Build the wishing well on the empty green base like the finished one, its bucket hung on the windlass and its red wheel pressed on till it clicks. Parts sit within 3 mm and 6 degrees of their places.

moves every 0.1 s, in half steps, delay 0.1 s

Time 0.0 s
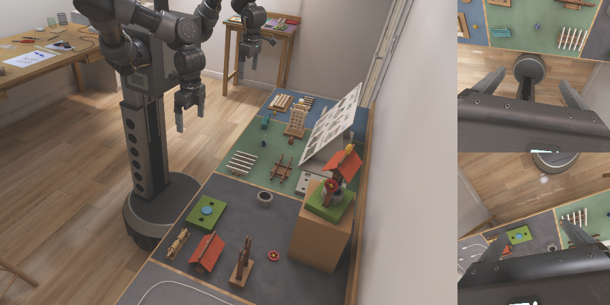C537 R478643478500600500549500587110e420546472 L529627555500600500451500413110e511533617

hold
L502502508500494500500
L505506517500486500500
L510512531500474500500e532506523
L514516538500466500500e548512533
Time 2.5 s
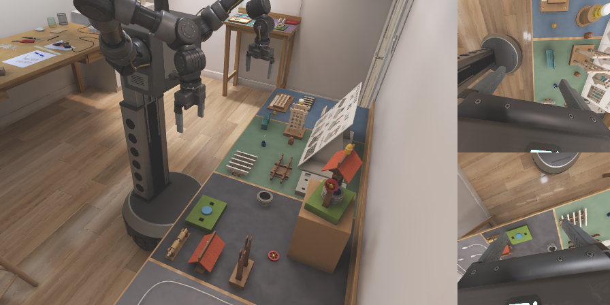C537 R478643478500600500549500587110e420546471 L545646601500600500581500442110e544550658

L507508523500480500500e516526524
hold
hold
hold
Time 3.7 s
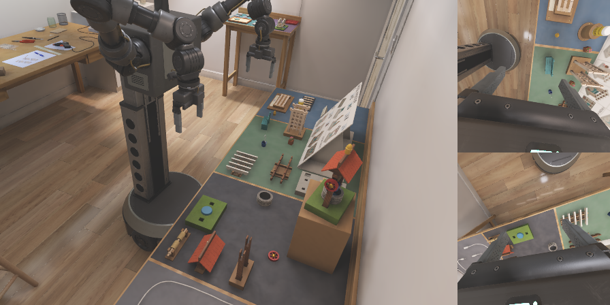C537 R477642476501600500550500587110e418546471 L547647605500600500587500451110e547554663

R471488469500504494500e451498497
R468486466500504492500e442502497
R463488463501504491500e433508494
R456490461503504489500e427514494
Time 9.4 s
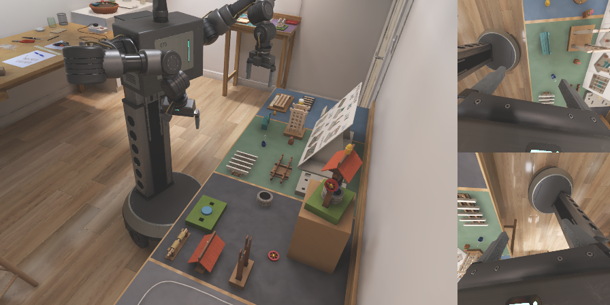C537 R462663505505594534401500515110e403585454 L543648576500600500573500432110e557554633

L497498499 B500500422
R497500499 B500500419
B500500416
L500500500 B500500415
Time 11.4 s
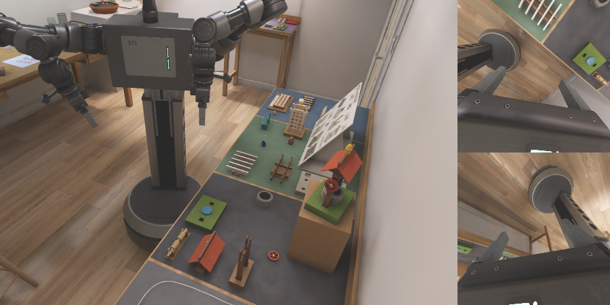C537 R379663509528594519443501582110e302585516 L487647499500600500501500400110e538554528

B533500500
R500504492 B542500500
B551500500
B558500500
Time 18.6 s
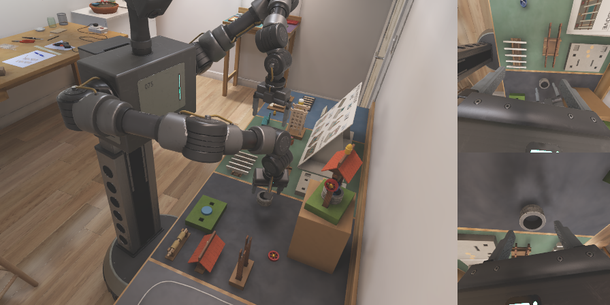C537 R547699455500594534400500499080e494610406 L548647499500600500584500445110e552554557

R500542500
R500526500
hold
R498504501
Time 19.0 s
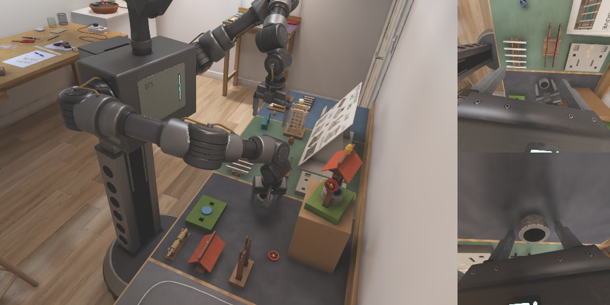C537 R547705455500594534400500499080e494614407 L548647499500600500584500445110e552554557

hold
R500500500500500500467
hold
hold
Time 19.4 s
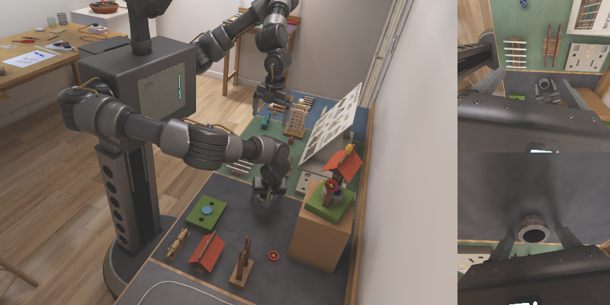C537 R547705455500594534400500499070e494615407 L548647499500600500584500445110e552554557

hold
hold
hold
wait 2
R498476501500498500490
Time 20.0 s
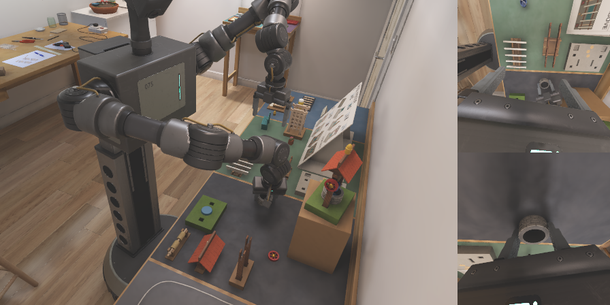C537 R547705455500594534400500499054e494615407 L548647499500600500584500445110e552554557

R496452499
R488424495500498500500
R474412489500496500500e482432468
R454410481500496500500
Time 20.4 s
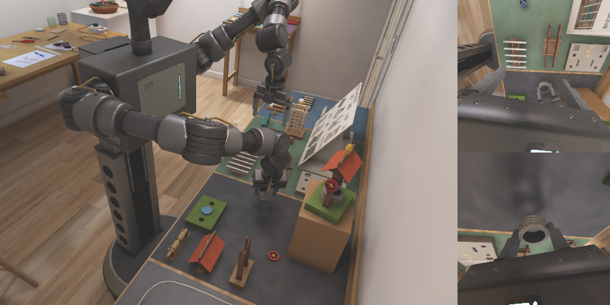C537 R546695455500594534400500498054e493609405 L548647499500600500584500445110e552554557

R431424473500494500500
R413448464
R403468459501494502500
R399486458
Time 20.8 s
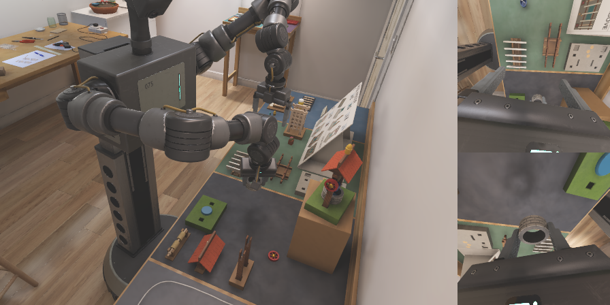C537 R532682449499594534400501495054e485597392 L548647499500600500584500445110e552554557

R397496459501494502500e436488424
R395506459
R397514459501496502500
R402530461501496502500
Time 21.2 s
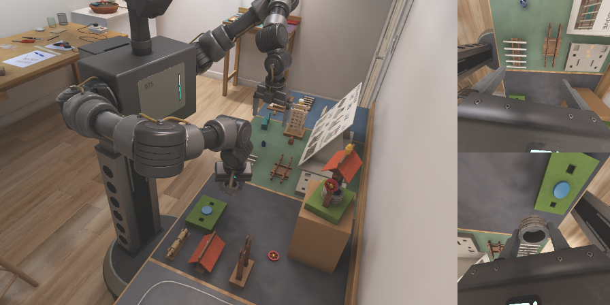C537 R509681440498594534400501491054e470596374 L548647499500600500584500445110e552555557

R413544464500494500500
R440556475500494500500
R467556487
R489538497
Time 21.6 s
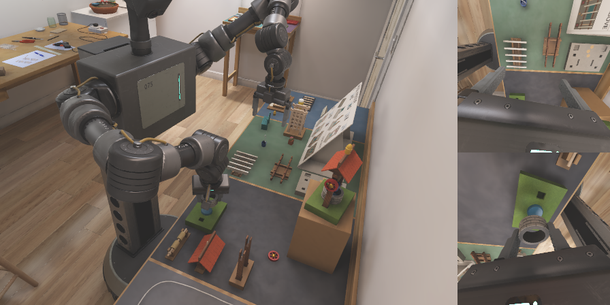C537 R496691434496594534401500488054e462603366 L547647498500600500584500445110e552554557

R498514501
R500502500
hold
hold
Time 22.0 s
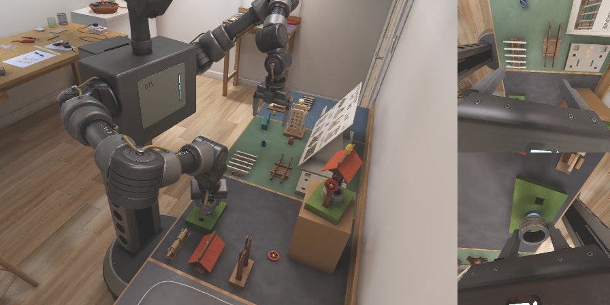C537 R496693434496594534401500488054e462605366 L548647499500600500584500445110e552554557

R497512499
R497522499501500502500
R496524499e503512501
R498518501
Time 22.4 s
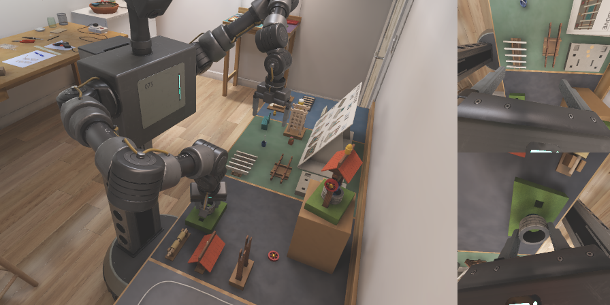C537 R495696434496594534401500488054e463607366 L548647499500600500584500445110e552554557

R500516500
R500514500
hold
hold
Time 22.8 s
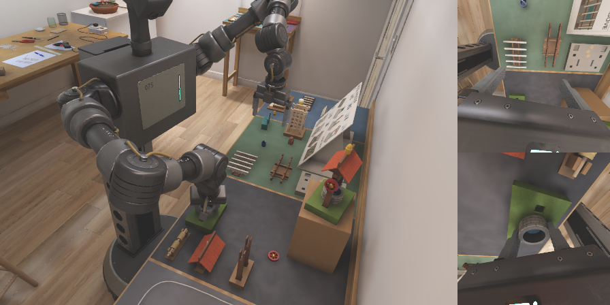C537 R495699434495594534401500488054e463609366 L548647499500600500584500445110e552555557

hold
R500500500500500500522
hold
hold
hold
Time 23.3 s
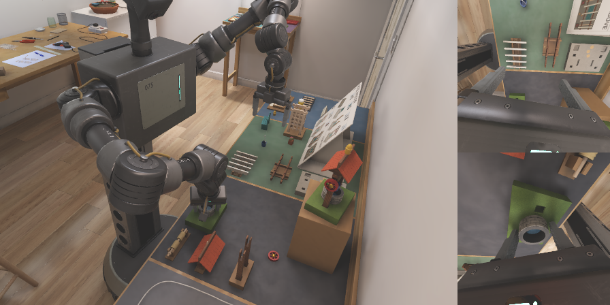C537 R495699434495594534401500488070e463609366 L548647499500600500584500445110e552555557

hold
R500500500
R500494500
R500484500498500501500
R501462497497502499462
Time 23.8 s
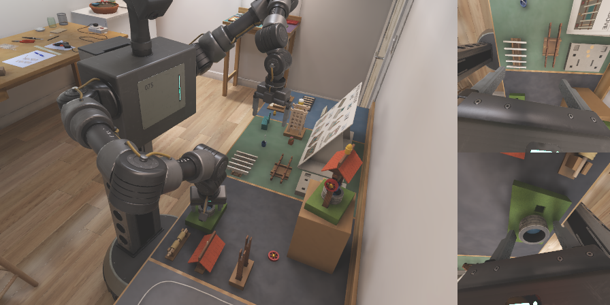C537 R495699434495594534401500488076e463609366 L548647499500600500584500445110e552555557

R502440493
R506428471494508502500
R514430437489514504500
R520438410485520505500
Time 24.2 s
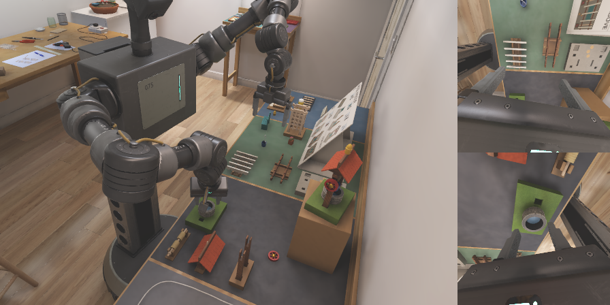C537 R496687430496595531400499492049e461601366 L548647499500600500584500445110e552555557

R522442397484524503500e459438490
R525446398484524503500
R534448399482524503500
R545452404480526504500
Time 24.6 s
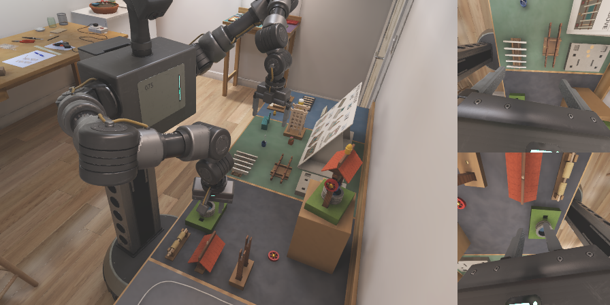C537 R502674408499598520401497510038e452587364 L548647499500600500584500445110e552555557

R559458408480528502500
R572468415480526502500
R585476423480526502500
R585484436482524502500e562486552
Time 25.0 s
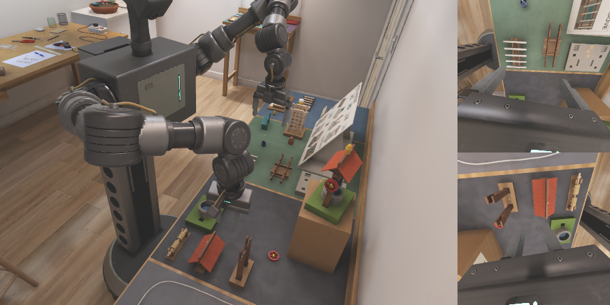C537 R513668393499600509404497526038e455582367 L548647499500600500584500445110e552555557

R577492453485520498500e560492550
R554498471489512499500
R527502487
R507502496497502499500
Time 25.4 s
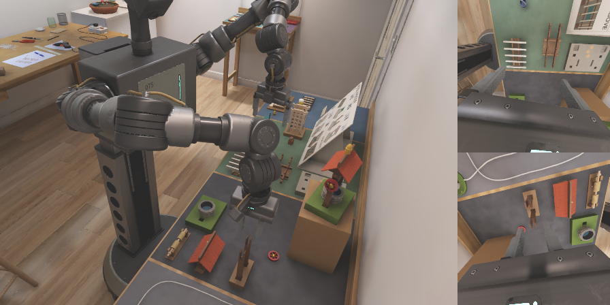C537 R526666384499600500408499538038e466580377 L548647499500600500584500445110e552555557

hold
hold
R500524506
R499546511
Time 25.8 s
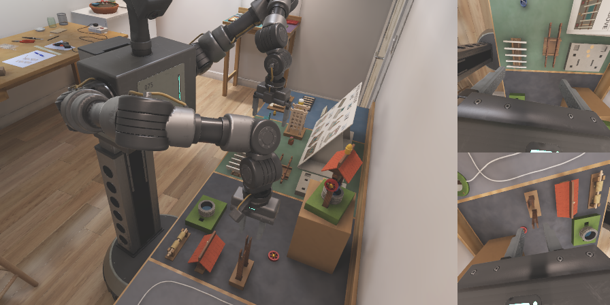C537 R526667384500600500408500539038e467581377 L548647499500600500584500445110e552555557

R496564508
R498564501
R497552499
R500530500
